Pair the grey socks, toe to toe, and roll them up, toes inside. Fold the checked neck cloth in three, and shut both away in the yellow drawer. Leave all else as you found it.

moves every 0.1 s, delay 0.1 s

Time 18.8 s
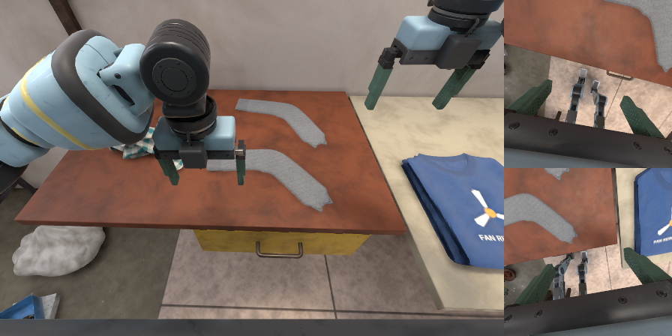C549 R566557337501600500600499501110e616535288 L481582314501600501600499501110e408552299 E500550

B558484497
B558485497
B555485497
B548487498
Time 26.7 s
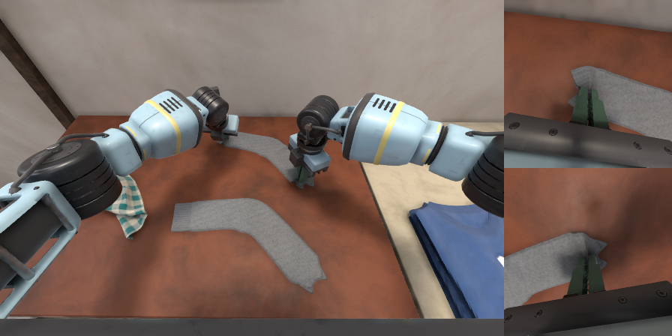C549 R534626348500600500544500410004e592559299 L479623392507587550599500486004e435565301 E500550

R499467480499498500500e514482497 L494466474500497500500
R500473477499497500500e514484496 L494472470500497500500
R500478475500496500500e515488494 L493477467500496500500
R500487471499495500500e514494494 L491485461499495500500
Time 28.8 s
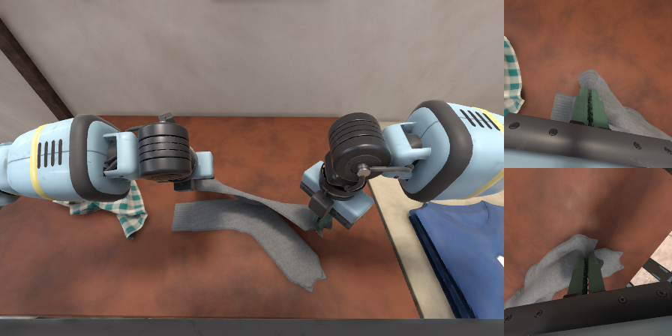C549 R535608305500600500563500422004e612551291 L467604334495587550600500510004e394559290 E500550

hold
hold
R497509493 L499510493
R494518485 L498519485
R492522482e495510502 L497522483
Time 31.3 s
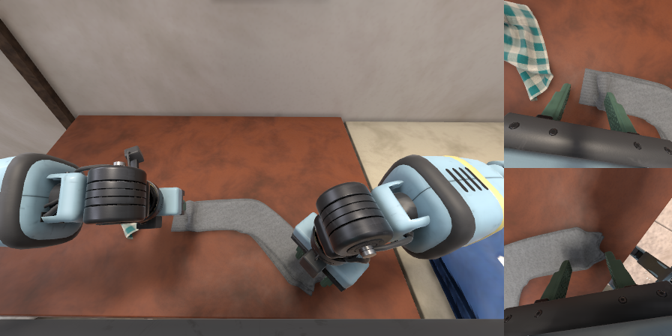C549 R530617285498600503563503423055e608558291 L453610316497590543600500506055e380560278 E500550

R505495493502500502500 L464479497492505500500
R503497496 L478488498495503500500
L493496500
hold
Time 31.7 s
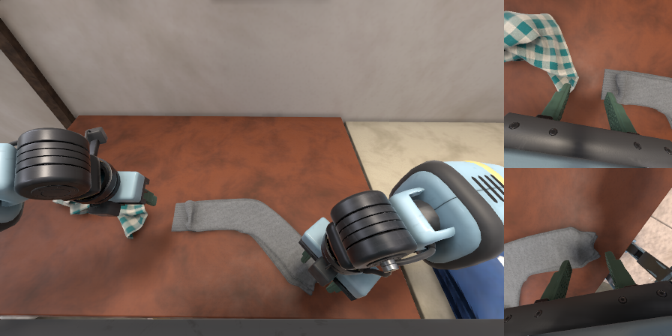C549 R532615283496600505563507423055e612558289 L441602315500594535600500500055e369552266 E500550

hold
R502518498500499500500
R503535497500498500500e503516493
R503535497
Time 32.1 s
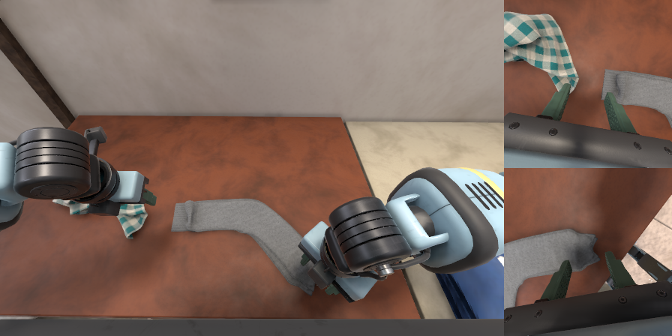C549 R533621282496600505564506423055e612560289 L441602315500594535600500500055e369552266 E500550

R501526500501500500486
R499515501 L500501500499500500500
R497505503500500500473
R496505505
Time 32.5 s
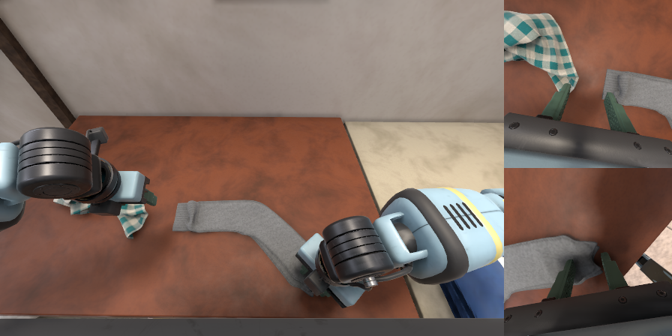C549 R533629283496600506565507424035e612565287 L441603315500594534600500500055e369553267 E500550

R498506504499500500490
R497506504500500500490
R498506503499500499491
R498506504499500499492
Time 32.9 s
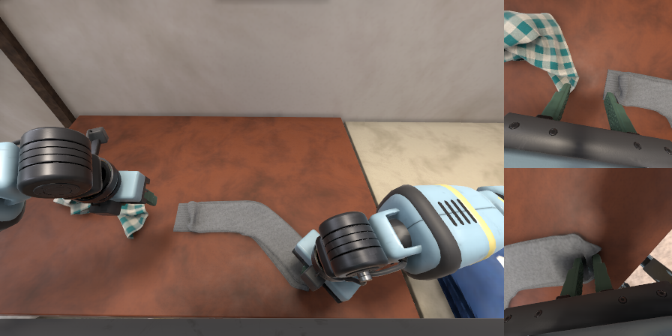C549 R531629285495600506565508424011e611565288 L441603315500594534600500500055e369553267 E500550

R498506503499500499495
R498505503
R499503503497500498500
R496495507489500491500
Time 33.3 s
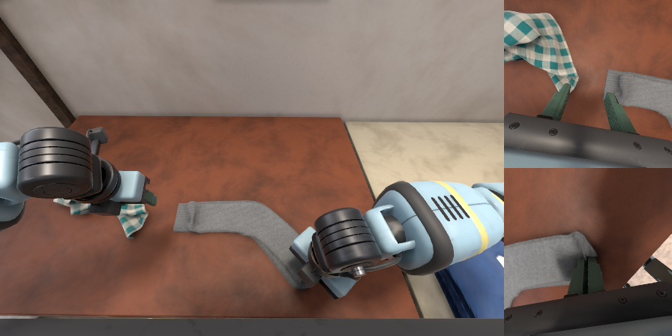C549 R530629286496600505565507424003e609565289 L441603315500594534600500500055e369553267 E500550

R492486511481501484500
R490479513477501481500
R490476512476500481500
R489481512477499481500e450485520
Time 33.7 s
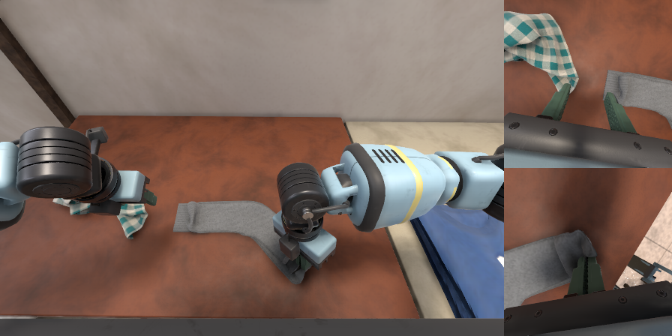C549 R527622290520595477561470427003e596561297 L441603315500594534600500500055e369552266 E500550

R488487514478500482500e446479518
R486495517480500483500e444482513
R485502518483500485500e443492507
R486508517487501489500e451499501
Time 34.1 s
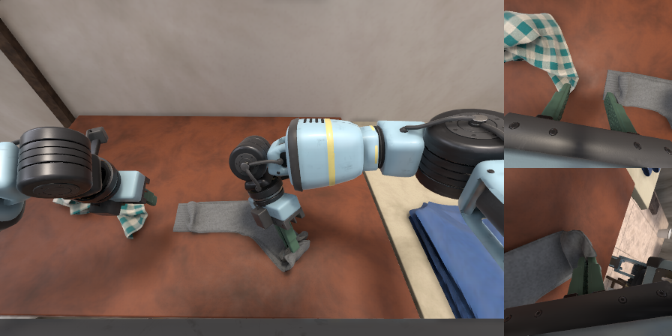C549 R521618296544574449549433444003e572554304 L441603315500594534600500500055e369552266 E500550

R488512516492501493500e458504498
R489516515496500497500e466505496
R490518513499500499523e472506495
R494512508e484503497
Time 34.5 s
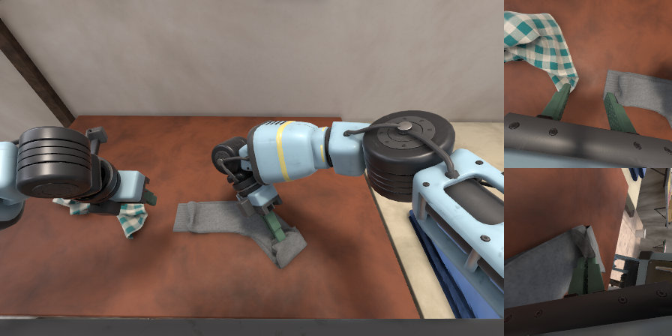C549 R515624302550564441541423452003e552555304 L441603315500594534600500500055e369552266 E500550

R498504504
R499501503
R498502503502500501500
R493494510506500505500
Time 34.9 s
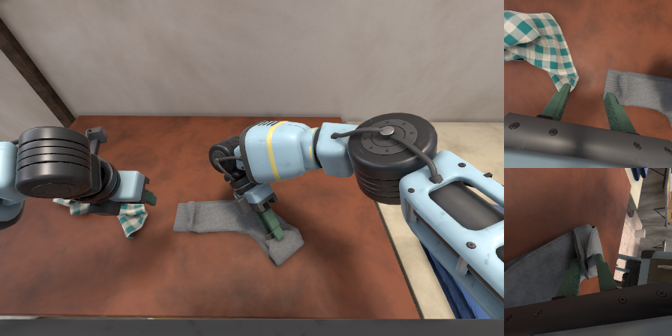C549 R514624304550563441541423452025e548556303 L441602315500594534600500500055e369552267 E500550

R488484515511500509500
R492476513516500513500 L501499499
R499473507519500516520 L503500498500501501500
R514475504518500515500 L512500495498504502500e508498511
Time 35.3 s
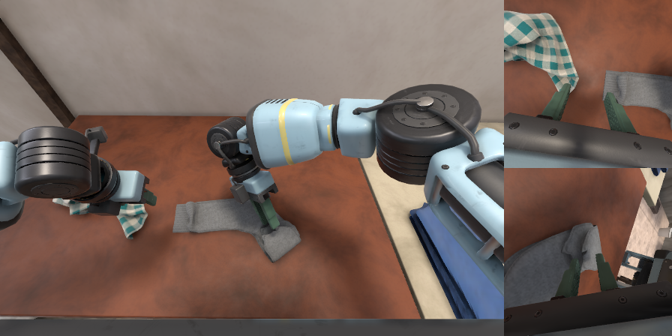C549 R511617309539580455552440439026e553547305 L441602315500594534600500500055e369552266 E500550

R529480504514499512500 L521500491496507504500e514498520
R541485505510498510500 L528500488494509505500
R547489505508498508500 L532501486493510505500
R549489504508498508500 L533500486493511506500
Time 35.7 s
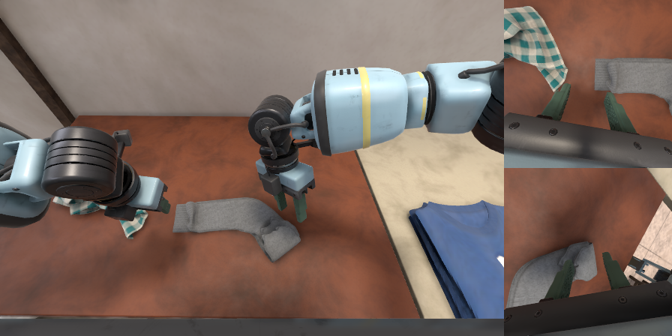C549 R524609311523593473562464430046e578533304 L451603311498596528599506488055e375552275 E500550

R549489504508498507500 L533500485493511506500
R550489505508498507500e557490471 L533500484493511506500
R549489504507498507500e554492467 L533500485493511506500e537498527
R547489504507498507500e551497463 L534500486493511505500e539497524
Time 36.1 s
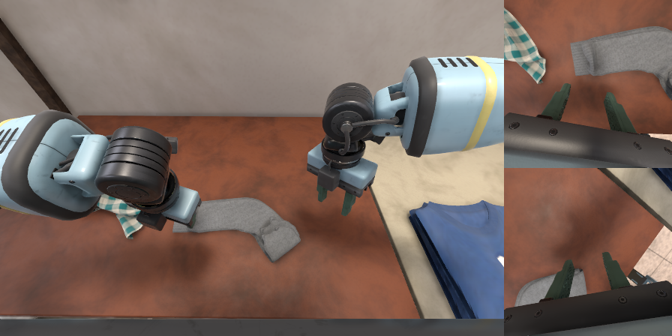C549 R546604314513598486568481429046e605528294 L465603304492598518595513471055e390553288 E500550

R545489505507499506500e545501462 L535500487494512505500e541492522
R539491504506499505500e537503465 L537502488495512505500e543488521
R533493503506499505500e529503469 L539503491496512504500e545492518
R524495502504499504500 L542505495496513502500e546499514
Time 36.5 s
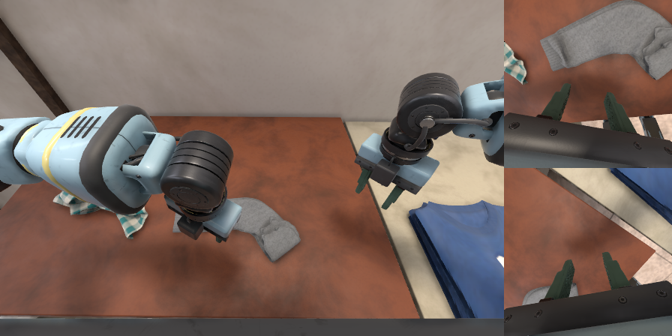C549 R565599316503600496570495429046e625528278 L481603299487598512587517453055e408550299 E500550

R516496502503499502500 L545507498497513501500
R509498502 L547509501499513501500
R504499501 L550510502500514500500
L551511503500514500500
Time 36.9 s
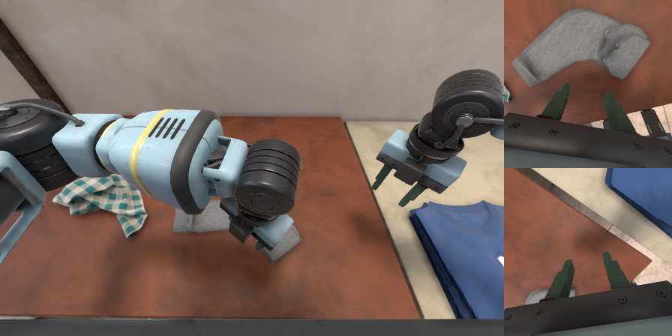C549 R571598317500600500571500430046e632529270 L501607298486598511575518436055e429551304 E500550

L549510504500514500500
R500500500 L532506503500509499500
L511502501
hold
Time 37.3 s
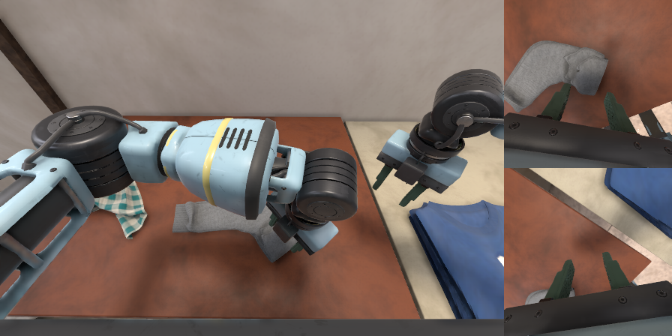C549 R571598317500600500571500430046e631529270 L518610299488598513564518425055e447553303 E500550

hold
hold
hold
L502515497500502500500
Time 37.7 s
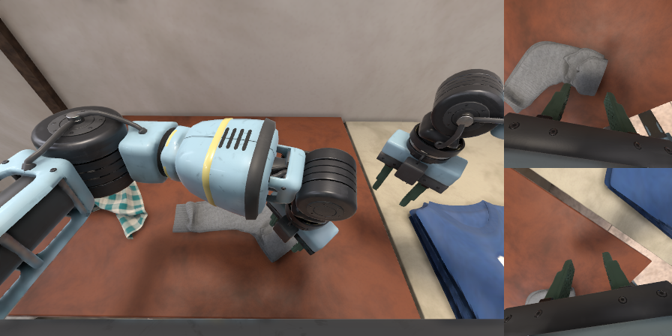C549 R572598317501600500571499430046e632529270 L518610299489599513564517425055e448553303 E500550

L504528495500504500500e505512497
L503528496500504500500e504511497
L501523498
L500520499
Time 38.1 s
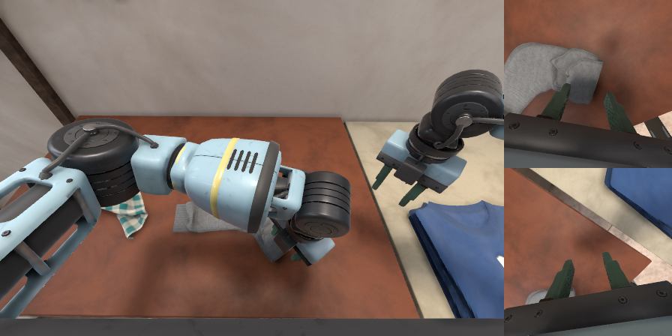C549 R572598317500600500571500430046e632529270 L519620298489598514560517422055e449557302 E500550

L500517500500500500486
L499511501
L497503503500500500473
L496500504
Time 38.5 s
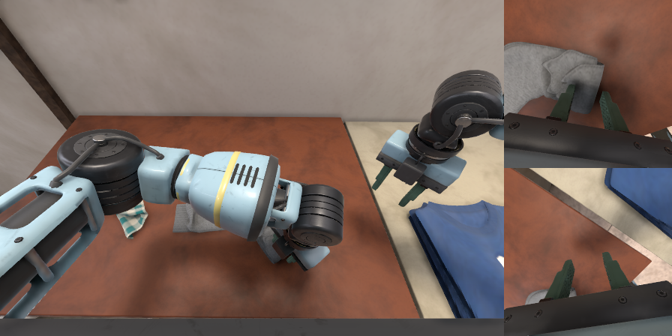C549 R572598317501600500571499430046e632529270 L519627298489598514560517422034e449561302 E500550

L497500504500500500490
L497500504500500500490
L497499505500500500491
L497499504500500500491
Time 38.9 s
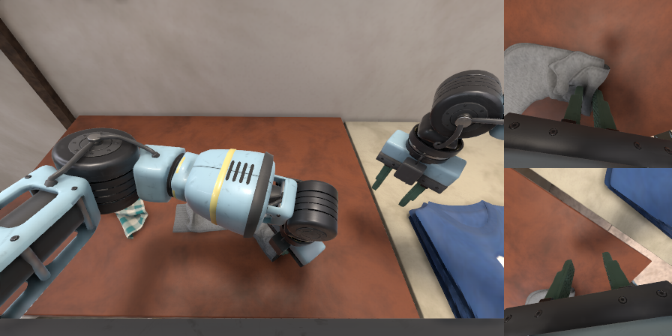C549 R572598317500600500571499430046e632529270 L518626300489598514560517422011e448561302 E500550

L497500504
L497499503500500500495
L498497503499499499500
L497494505492495492500
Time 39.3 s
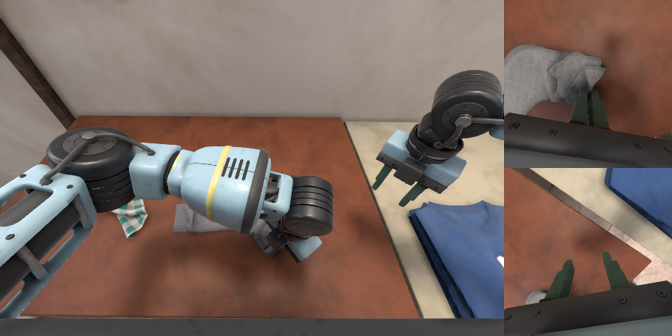C549 R572598317501600500571499430046e632529270 L516626302489599513560517422004e446561302 E500550

L495490508485492485500
L493488509482490482500
L494488509482489481500
L495488509482490481500
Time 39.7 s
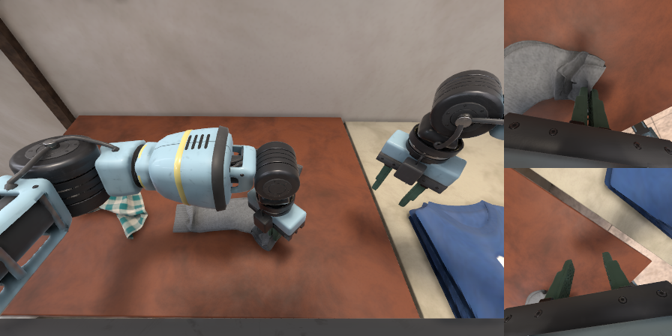C549 R572598317500600500571499430046e632529270 L515621305511599492570486430004e433564301 E500550

L494488510482491481500e467514491
L492491511483492481500
L489494512483494481500
L486498511484497482500
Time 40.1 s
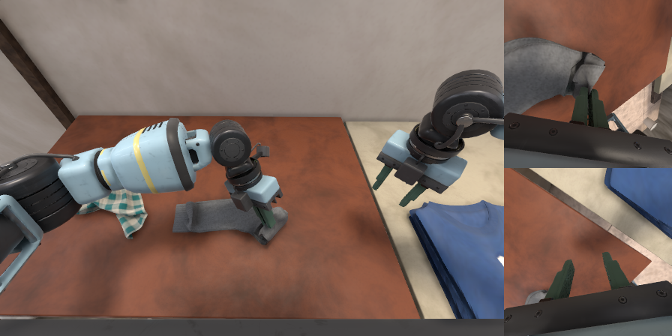C549 R572598317500600500571499430046e632529270 L511616309541586470568449448004e418570297 E500550

L484503511486499483500
L484507511490499486500
L484510511493499490500
L485513510496500495500
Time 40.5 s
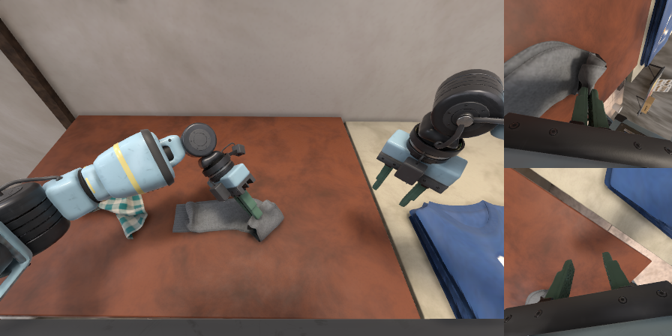C549 R572598317500600500571500430046e632529270 L504617315560567457555426461004e411579290 E500550

L486515509498501498522
L492509506
L497503503
L499499501
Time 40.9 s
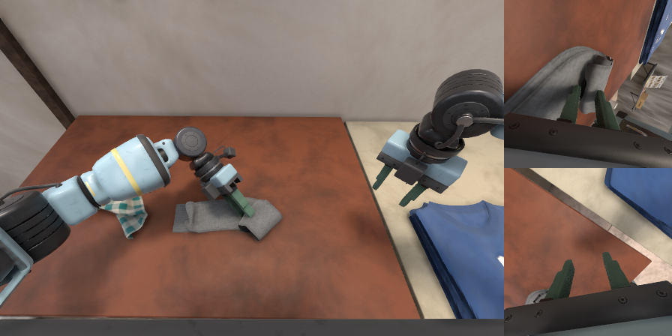C549 R572598317501600500571499430046e632529270 L500622318562564455551423463026e410582288 E500550

L497497502501500502500
L490489507504499506500
L485480511508500511500
L489472509513500517500e493465513
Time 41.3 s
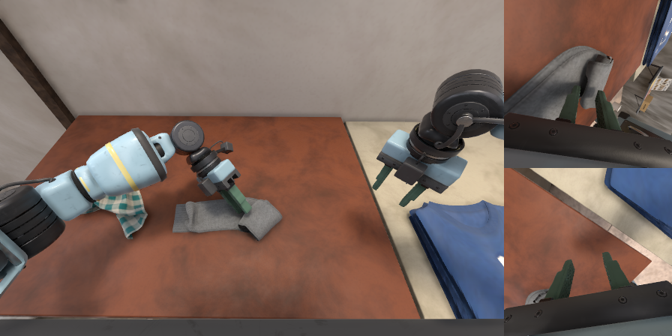C549 R572598317501600500571499430046e632529270 L496618320558569458557428460026e409580289 E500550

L496470504516500521529e500460516
L505477498517500524500e511462517
L512487492517500525500
L518493488518501525500
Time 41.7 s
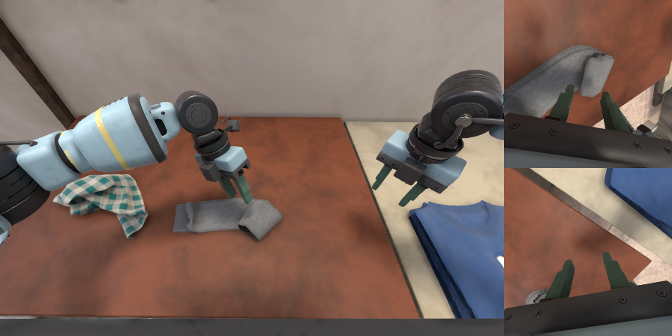C549 R572598317501600500571499430046e632529270 L496608321531592477575461446050e409564296 E500550

L521497486518501525500
L522498485518500525500
L520498486517500522500
L512498491511500513500
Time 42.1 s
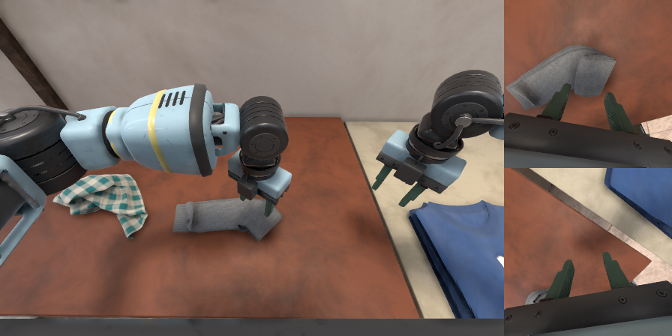C549 R572598317501600500571499430046e632529270 L505607315494600504581507442055e428553303 E500550

L504499497
L499500500500500501500
hold
hold
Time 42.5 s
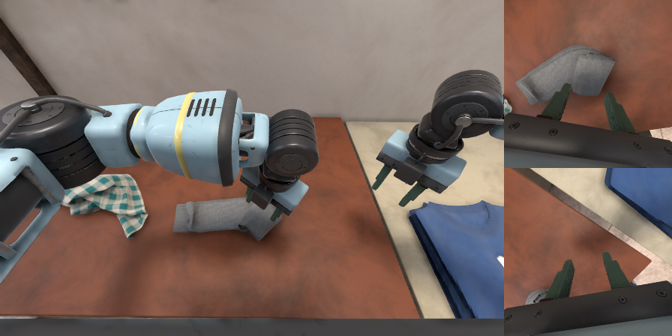C549 R572598317501600500571499430046e632529270 L507607313486598511580518443055e437550304 E500550

hold
hold
L507518496499504500500
L514534493499508500500
